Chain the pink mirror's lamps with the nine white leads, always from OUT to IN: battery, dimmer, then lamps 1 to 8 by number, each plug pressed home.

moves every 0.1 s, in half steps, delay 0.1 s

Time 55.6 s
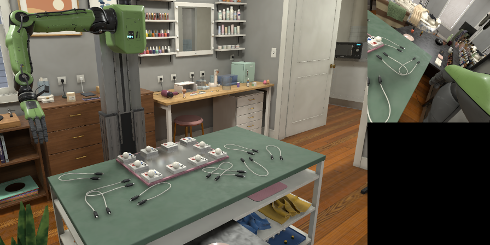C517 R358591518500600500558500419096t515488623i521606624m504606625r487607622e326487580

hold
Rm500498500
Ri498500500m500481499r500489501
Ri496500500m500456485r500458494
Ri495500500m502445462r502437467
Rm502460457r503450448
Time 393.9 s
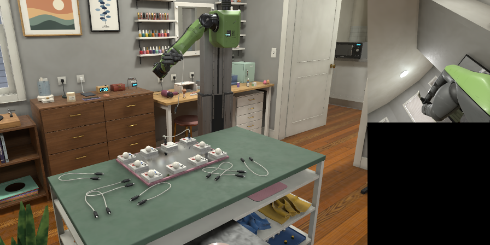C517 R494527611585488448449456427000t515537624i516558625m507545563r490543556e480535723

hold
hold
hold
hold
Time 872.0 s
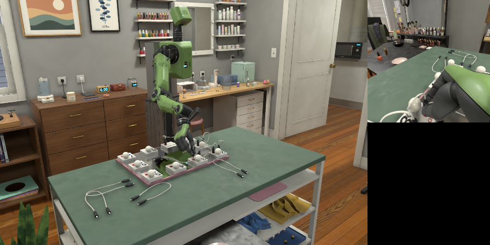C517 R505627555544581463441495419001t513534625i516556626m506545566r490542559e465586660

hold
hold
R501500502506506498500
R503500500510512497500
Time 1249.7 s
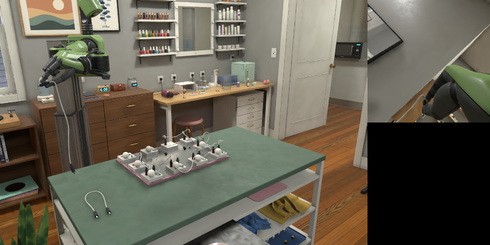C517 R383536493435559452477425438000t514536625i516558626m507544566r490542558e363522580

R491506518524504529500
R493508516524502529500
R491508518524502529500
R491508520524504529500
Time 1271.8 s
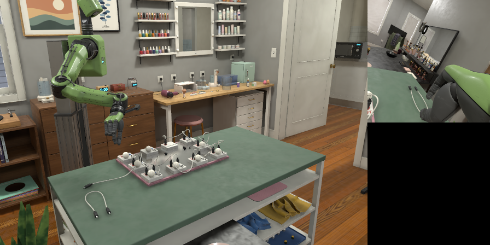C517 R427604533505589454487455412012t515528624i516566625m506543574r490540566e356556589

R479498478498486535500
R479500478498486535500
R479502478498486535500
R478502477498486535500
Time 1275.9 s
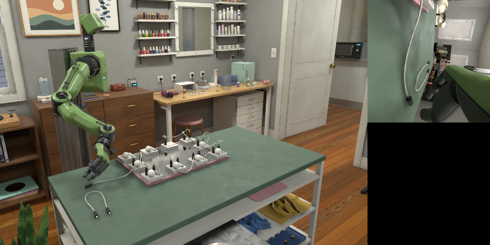C517 R402633509442555440568493427012t515528624i516566625m506543574r490540566e354575587

R498542501509496492500
R501522502
hold
Rt504499500
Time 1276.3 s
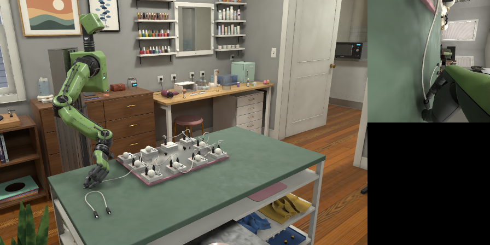C517 R402640510445560442569494428011t512529624i515566625m506543574r490540566e353580589

R500506500t504504500i500496500
hold
Ri501495500
Rt504505500i501494500
Rt503505500i501493499
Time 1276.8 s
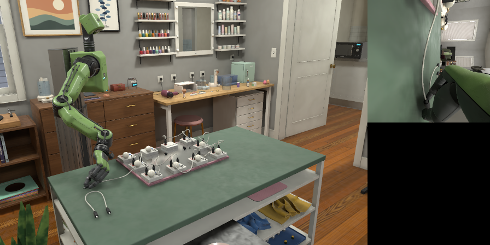C517 R402640510446560442570493428009t512530624i515565626m506543574r490540566e353580589

Rt503505500i501492499
Rt503505500i501491499
Rt503505500
Rt502505500i501491499
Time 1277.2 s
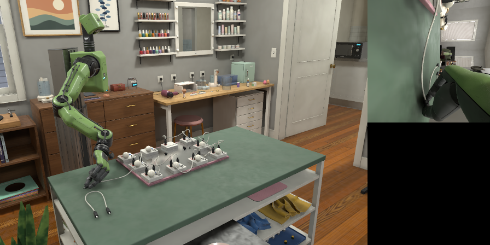C517 R402640510446560441570493429002t513535624i515562627m506543574r490540566e353579589

Rt502505500i501490499
Rt502503499i501492498
Rt503507498i502488496m500500498r500500499
Rt504512496i503485494m500500497r500500497
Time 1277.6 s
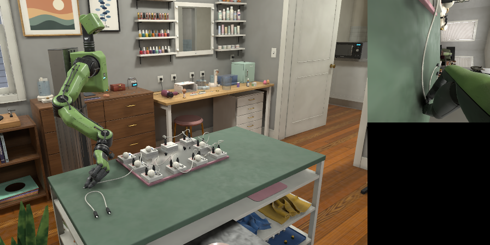C517 R402640510446560441570493429000t513536625i515559627m506543574r490540566e353579589

Rt504515495i503486494m500500497
Rt504518494i503483493m500500497r500500497
Rt503516495i503480493m500500497r500500497
Rm500500497
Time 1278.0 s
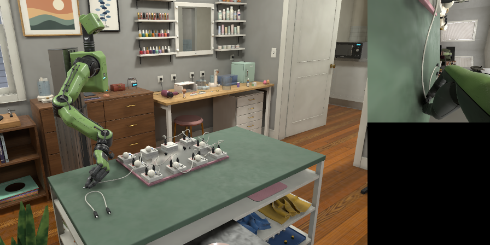C517 R402640510446560441570493429000t513538624i515559627m506544570r490540562e353579589

Rm500500497r500501497
hold
Rm500500497r500501497
hold
Rm500500497r500501498
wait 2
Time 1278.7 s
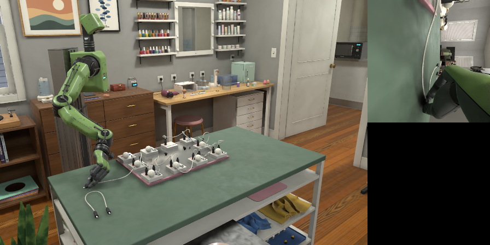C517 R402640510446560441570493429000t513538624i515559627m507544564r490542557e353579589

Rm500501499r500501499
R497500500498502501500
R497490500497502503500
R499478498494502502500
R500468500493502504500t502512496i503485495
R501470502493502504500t502508498i502489497r500500501
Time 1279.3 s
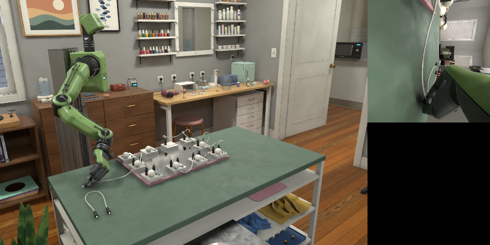C517 R402638510445559441569492428000t514537625i516558627m507545563r490543555e353578588

R500480503m500500501r500499502
Rt501509498m500500502
R500496500t501510497r500499502
R500498500500500500500
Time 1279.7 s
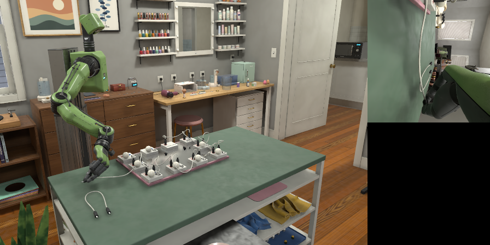C517 R402634510443556439568491428000t514536625i516558627m507545564r490542557e353575587

hold
R500498503498498501500
R502494509499490511500
R506490516498480523500
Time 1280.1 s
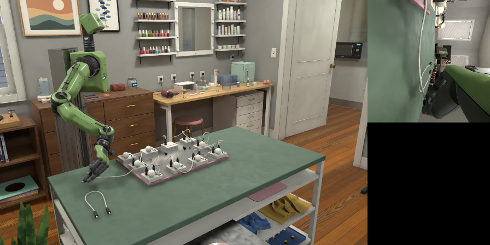C517 R402634510443555439569491428000t513536625i516558627m507545565r490542558e353575587

R508490522497474528500
R510490525499474530500
R512492534499474530500
R519490544497474528500
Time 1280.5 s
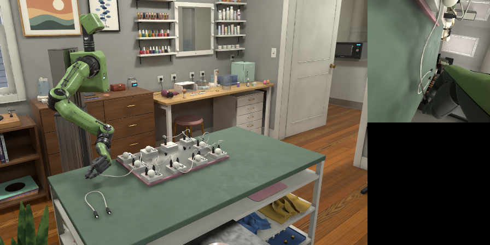C517 R403631513445544429580503440000t513536625i516558627m507545565r490542558e351570585

R526490559498478517500
R531488568501486502500t502511497i501488497m500499501
R529488557502500483500t502510497i501489497
R522488536503512472500t502512497i502487496
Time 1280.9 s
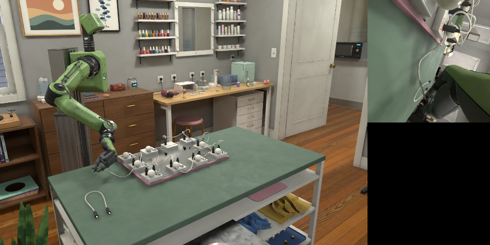C517 R409629524452537421587513453000t513537625i516558627m507545565r490542558e351563583

R519488523503518466500t502513496i502487496m500500499r500501499
R518490519503518463500t502511497i501492497
R514490517503518463500t503512497
R507494512503520466500m500500501r500499501
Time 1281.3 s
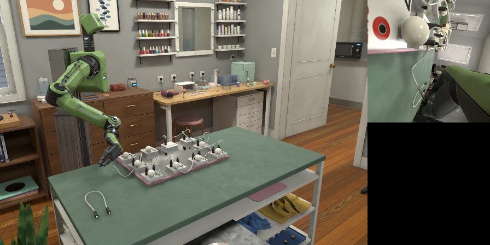C517 R413627531454550426583495445001t513534626i516555626m507544565r490543558e351564583

R506496511502522467500t503513497
R508496509503520466500
R508494509503520466500t502514496
R506492508503520466500
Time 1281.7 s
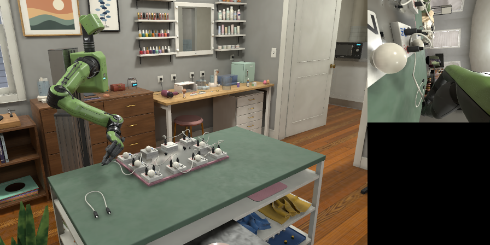C517 R415626533457562434571477433001t513533626i516555626m507544566r490542558e352567584

R505494509502522467500
R505496509502522467500
R506496508502520467500
R506496508500520466500
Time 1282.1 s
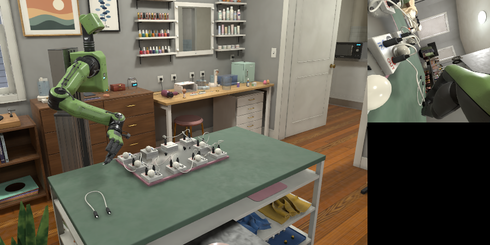C517 R416626535464572441553464423001t513534626i516555626m507544566r490542559e352570585

R505496509500522466500
R506496511502522467500
R508496509500522469500
R506496508500520469500
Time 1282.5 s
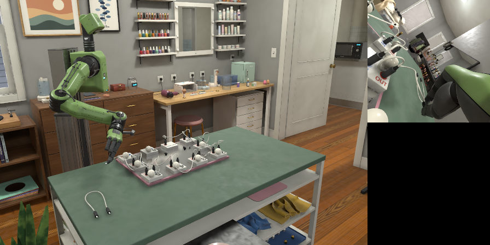C517 R418625537474580446531454416001t513534626i516555626m507544566r490542559e352572586

R504496505499512480500
hold
R498498501502500499500
hold
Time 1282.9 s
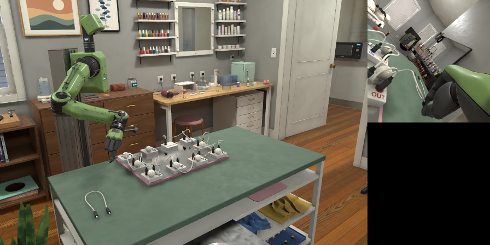C517 R419625538481583448515450415001t513534626i516555626m507544566r490542559e353575586

R500500500
hold
hold
R500490500e500492500
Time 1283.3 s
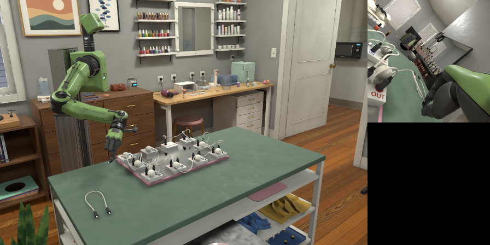C517 R419625538481584449515451414001t513534626i516555626m507544566r490542559e353574586

R500472500e500476500
R500454500e502460499
R498446501e502450499
R498444501e502450499
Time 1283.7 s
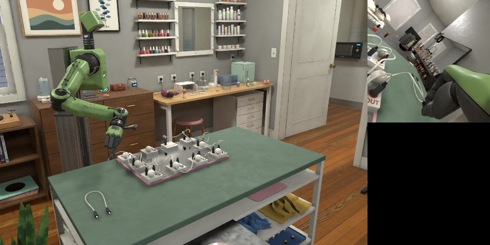C517 R420620538481584449515451414001t513534626i516555626m507544566r490542559e353570586

R498450501e500452500
R500462500e498460501
R498480501
hold
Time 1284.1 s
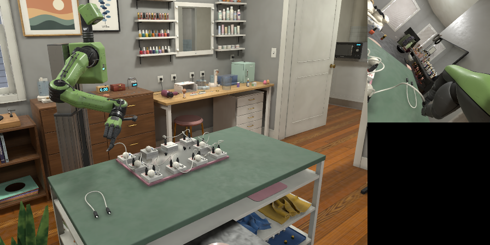C517 R420610538481584449515451414001t513534626i516555626m507544566r490542559e353560586

R500500500
hold
hold
R506496516501506486500
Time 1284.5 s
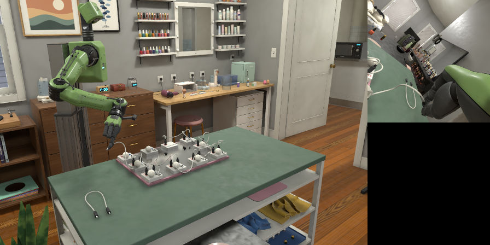C517 R419610538481584449515451414001t513534626i516555626m507544566r490542559e353559586

R510496534503510472500
R513494541502514465500
R512494539503514466500
R513494538505514465500
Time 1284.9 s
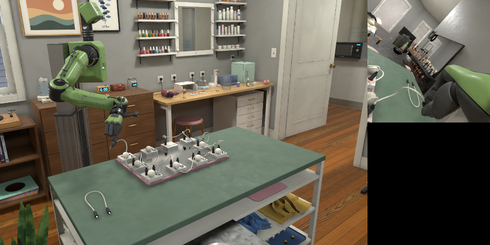C517 R422609543492586450502450413001t513534626i516555626m507544566r490542559e353560587

R512496537505514465500
R512498537505514465500
R509500536506514466500
R508506535507514468500
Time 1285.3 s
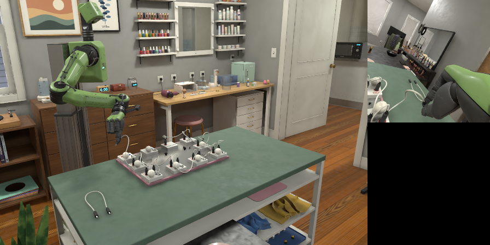C517 R425608551509588452482455413001t513534626i516555626m507544566r490542559e353563588

R507510533509516467500
R506514532510516468500
R506516532510518468500
R506516532511520470500
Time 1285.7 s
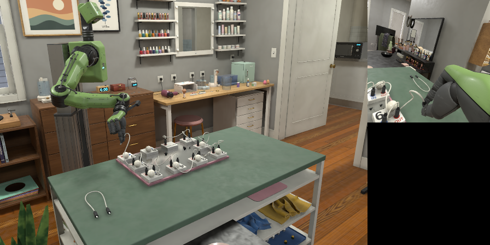C517 R427610558524586455463466414001t513534626i516555626m507544566r490542559e352568590

R506516532511520470500
R504516530510522471500
R503514529511522473500
R501514530511524473500
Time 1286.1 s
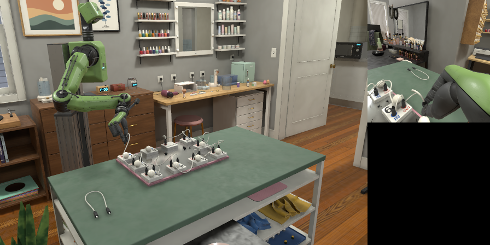C517 R428613564536583457445482419001t513534626i516555626m507544566r490542559e353574594

R500514531511524475500
R500512528509526477500
R500510526509524480500
R498508517505514488500
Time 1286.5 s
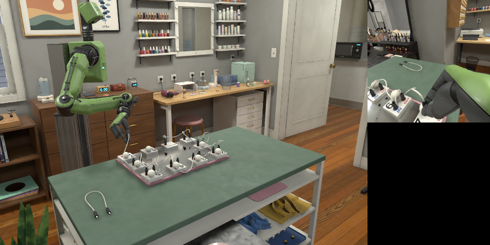C517 R429616570543579456429499429001t513534626i516555626m507544566r490542559e354581599

hold
hold
hold
R502520499506510498500
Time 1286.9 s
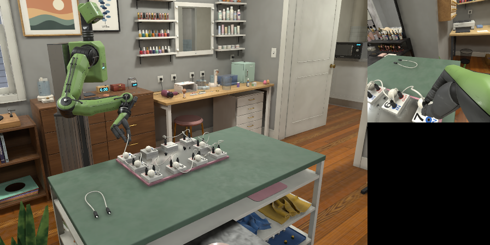C517 R429617572545577455425505434001t513534626i516555626m507544566r490542559e355583601

R503540497509516495500
R502546499507504496500
R500538497503488497500
R496528498502484499500
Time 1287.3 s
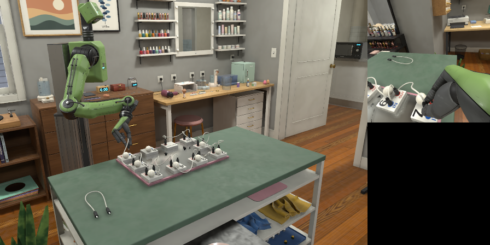C517 R429623572544578456422509438001t513534626i516555626m507544566r490542559e356586603

R497520500500486500500
R500510500500492500500
hold
hold
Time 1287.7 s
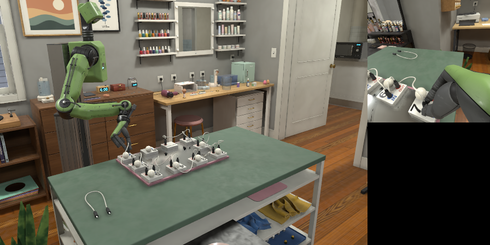C517 R429628572548578460428509431001t513534626i516555626m507544566r490542559e352585603

hold
R500500503500496500500
R500502503500494500500
R501504502
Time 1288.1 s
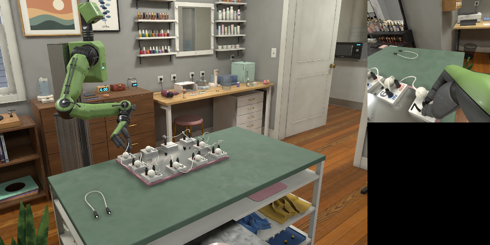C517 R429628572549578461429509430001t513534626i516555626m507544566r490542559e352585603

R500504500500496500500
R500504500500496500500
R500504500500496500500
hold
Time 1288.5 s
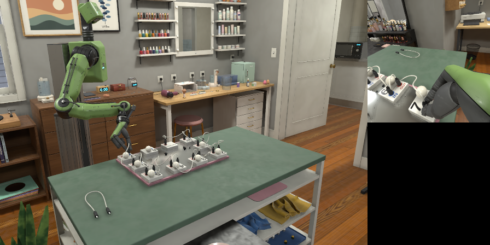C517 R429628572550578462431509428001t513534626i516555626m507544566r490542559e350584602

Rt503514496i501494498
R500502500t503515496i501493498
Rt503516495i501492497m500500499r500501499
Rt503519494i502490496m500501498r500501498
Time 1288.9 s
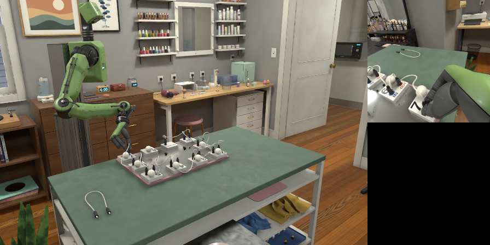C517 R429629572550578463432509428001t514534626i516555626m507544566r490542559e350584602

R500504500500498500500t503521493i502488495
Ri502487495m500501498
R499506498500498500500r500500499
R500506497500496500500
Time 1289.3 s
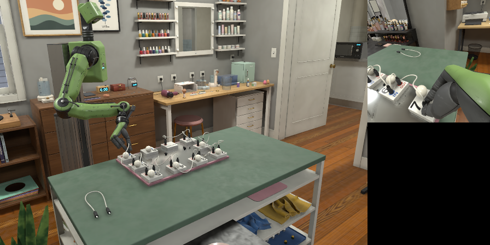C517 R429629572551578463432510427001t513534626i516555626m507545564r490543557e350584602

R502506499
hold
hold
hold
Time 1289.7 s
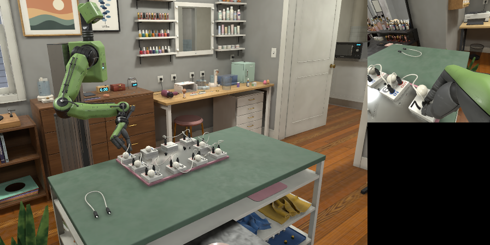C517 R429629572551578464434509426001t514534626i516555626m507545563r490543556e349584602

R499506498t504523492i503486495
R500508497
R500508497501498502500
R500508497t503524492
hold
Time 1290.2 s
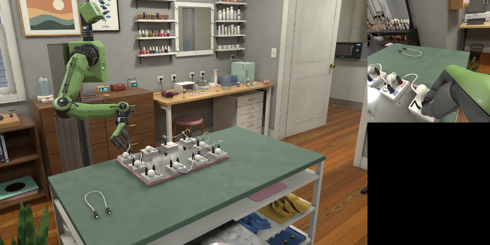C517 R429629572551578464434509426001t514534626i518554626m507545563r490543556e349584602

hold
R497508497
R496510495500498500500
hold
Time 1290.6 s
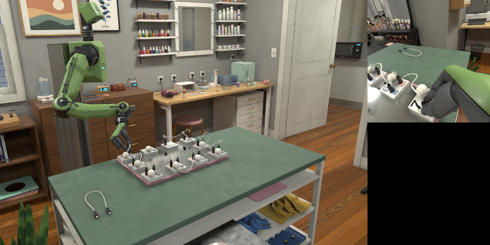C517 R429630572552578464434509425000t514534626i518554626m507545563r490543556e349584602

R499508496
R502506496501502502500
R502502496501504502500t502518494i500490496
Rt501506498i500497499
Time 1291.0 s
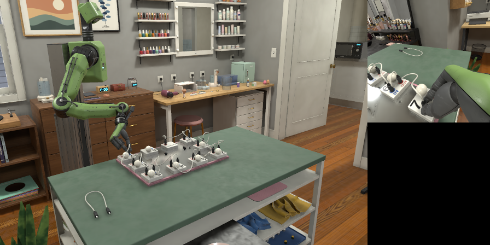C517 R429630572552578465435510425000t514534626i518554626m507545563r490543556e349583602

Rt500499500i500501500
Rt501498500i501503501
Rt500498500i500504501
Rt501497500i500506501
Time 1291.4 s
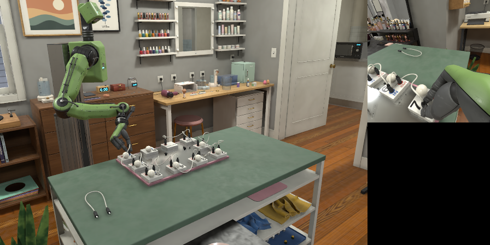C517 R429630572551578464434509426004t514531626i518554627m507545563r490543556e349584602

Rt501493499i498513500m500499505r500498504
Rt501497499i497512500m500500506r500499505
Rt500500499i497505498m500500506r500499505
Rt500503499m500500505r500499506
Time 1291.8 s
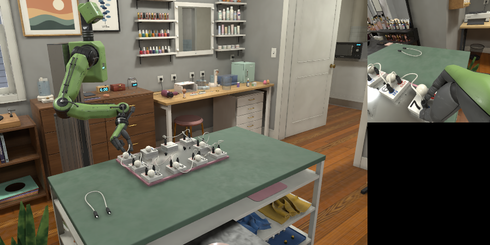C517 R429630571551578464434509426013t515526625i517565627m507545567r490541559e349584602

Rm500499504
Rm500499504
R500498500500502500500i500499500m500500502r500500502
R503496500500504500500m500500501r500500501
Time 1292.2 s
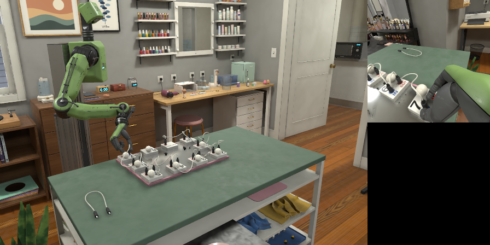C517 R429630571551578464434509426010t515529624i515565626m507544573r490540565e349584602

R504492499500506500500
R504494499
hold
hold
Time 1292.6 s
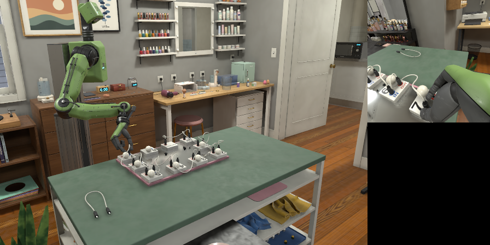C517 R430629571550578463432509428010t515529624i515564626m507544574r490540566e351584602

hold
R501500502500498500500t500501500i500496499
Rt500506499i501491498m500500499r500500499
R501498502500498500500t500504500i501494500m499500500r501500500
Rt500503500r500500501
